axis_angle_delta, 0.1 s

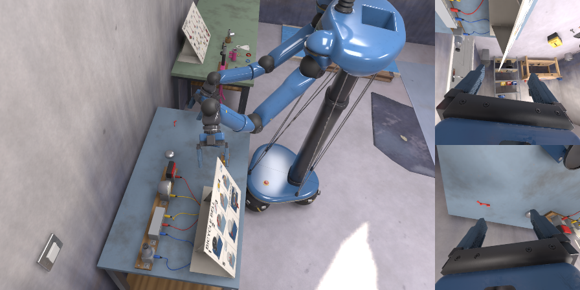R 604 306 146, 32 39 -87, -78 63 0, 94. L 346 750 357, -34 67 -65, -94 -29 19, 94. Base. Camera 178 1397 1281, 15 -62 -77, -94 -33 7

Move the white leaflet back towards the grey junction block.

done
